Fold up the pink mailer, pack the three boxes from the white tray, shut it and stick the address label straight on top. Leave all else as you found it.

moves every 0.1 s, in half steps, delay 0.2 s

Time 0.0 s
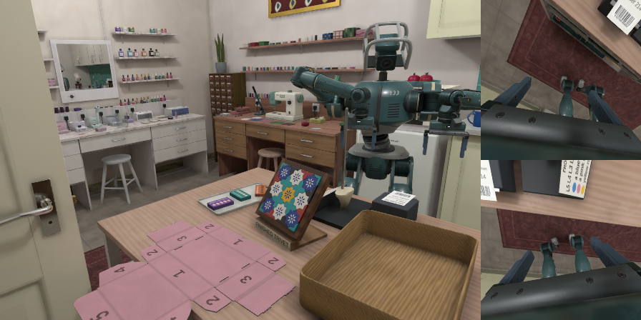C517 R619588576500600499411501545110e569516630 L690590544501600500411501545110e762545560

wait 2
B499498501
B498496502
B498494503
B497492505
B496490506
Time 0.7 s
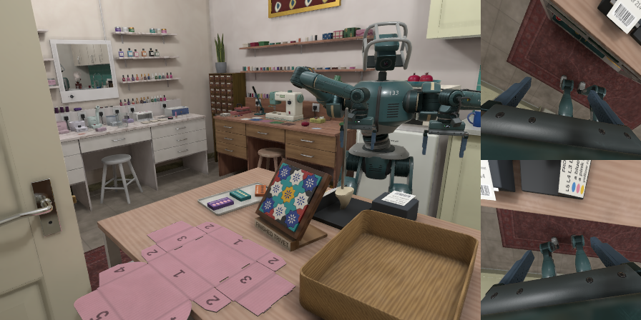C517 R618588577500600499411501545110e568516630 L690590546501600500410501544110e761545561

B495488506
B494486507
B494484508
B493483510
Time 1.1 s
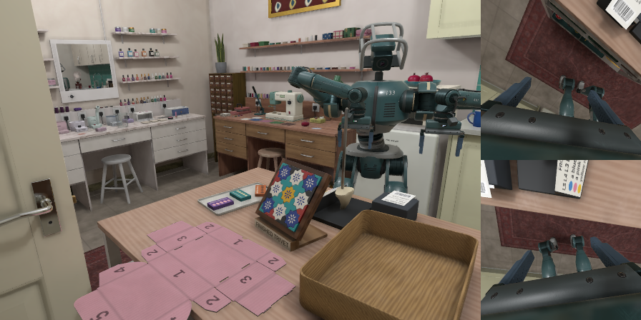C517 R616588580500600499410501543110e565516633 L688590550501600500410500543110e760545567

B492481511
B492479511
B491478512
B491476513
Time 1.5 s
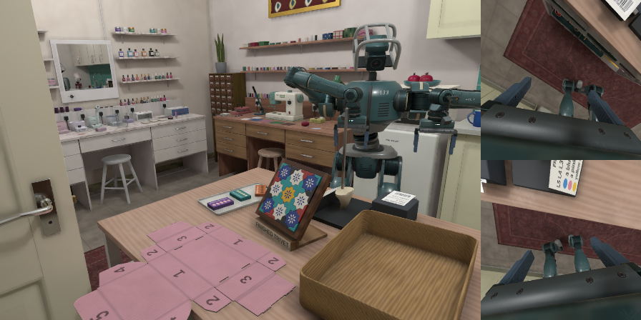C517 R613588584500600499409500541110e561516635 L686590556501600500408500540110e758545574

B490474514
B489473515
B488472515
B488470516
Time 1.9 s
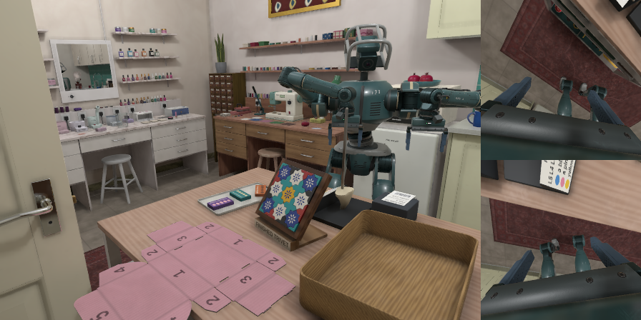C517 R609588590500600499407501537110e555516639 L683590565501600500407501536110e753545586

B488469517
B488468518
B487467518
B486465518
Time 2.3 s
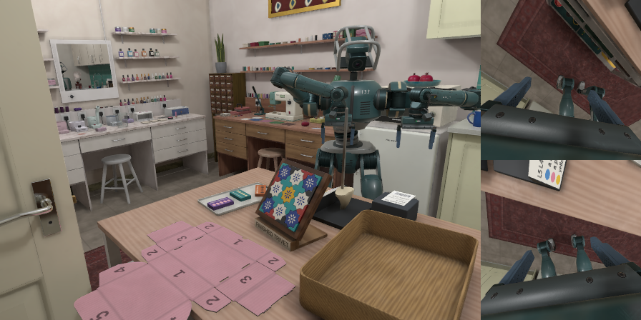C517 R603588597500600499405501532110e547516643 L678590577501600500405501531110e748545600

B486464519
B486463520
B486463520
B485462521
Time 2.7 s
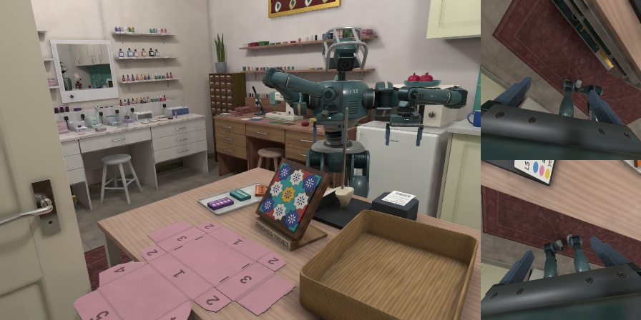C517 R595588605500600499404501526110e537516648 L672590589501600500403501526110e740545617

B485462521
B485461521
B485461521
B484460522
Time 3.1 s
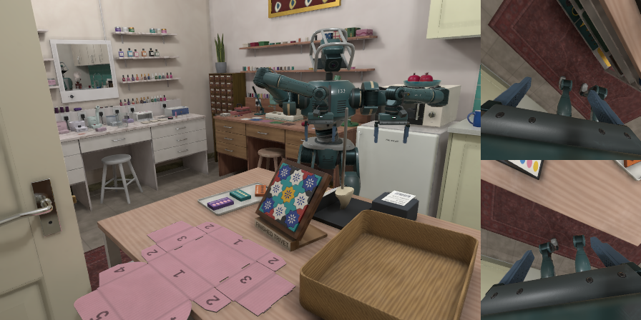C517 R586588615500600499402501519110e523516653 L663590604501600500402500519110e728545639

B484460522
B484460522
B485460522
B485460521
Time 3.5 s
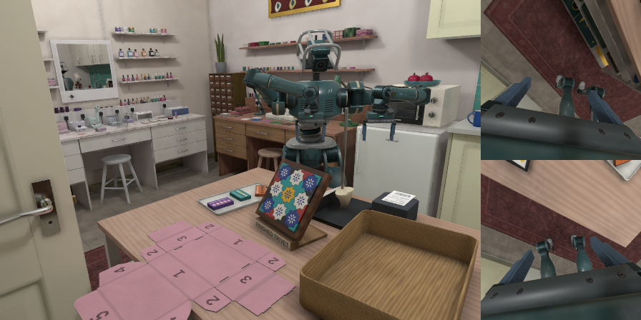C517 R577588622500600499401501513110e514516656 L655590616501600500401501513110e720545652

B484460521
B484460522
B485460522
B485461521
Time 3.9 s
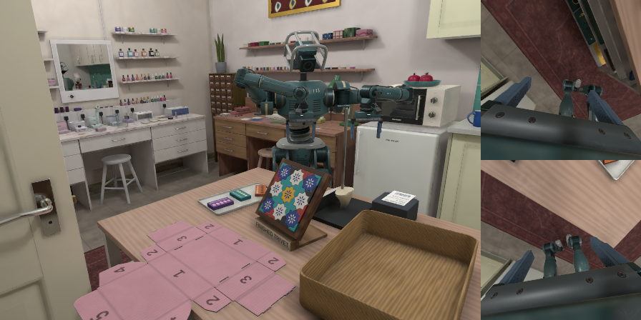C517 R567588629501600499400501507110e502516659 L645590629501600500400500506110e707545669

B485462520
B485463520
B486463520
B486464520
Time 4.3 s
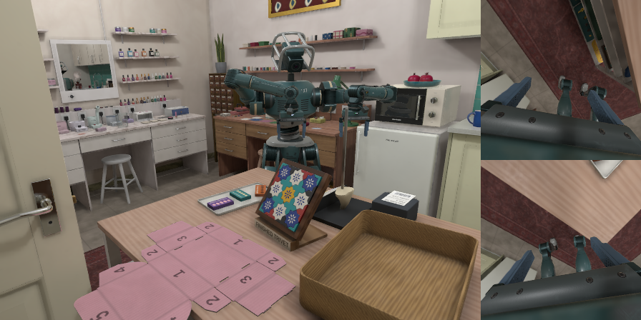C517 R556588637501600499400501499110e487516662 L634590642501600500400501499110e691545688

B486465519
B487466518
B487467518
B487468517
